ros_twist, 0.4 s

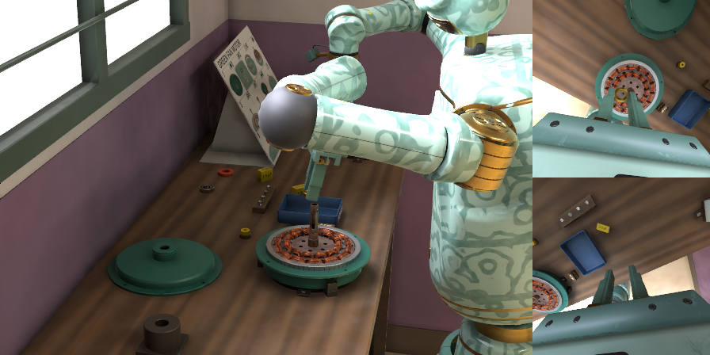R 382 -300 190, 0 0 -100, -26 -97 0, 26. L 378 106 184, 20 7 -98, 32 -95 0, 23. Base. Camera 149 1576 801, 19 -91 -37, -98 -21 1

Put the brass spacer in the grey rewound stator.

right_twist: {linear: {x: 0.000, y: 0.000, z: 0.000}, angular: {x: 0.00, y: 0.00, z: 0.00}}
right_gripper: {position: 0.026}
left_twist: {linear: {x: -0.008, y: -0.083, z: 0.022}, angular: {x: 0.04, y: -0.04, z: -0.09}}
left_gripper: {position: 0.013}
cmd_vel: {linear: {x: 0.000, y: 0.000}, angular: {z: 0.000}}
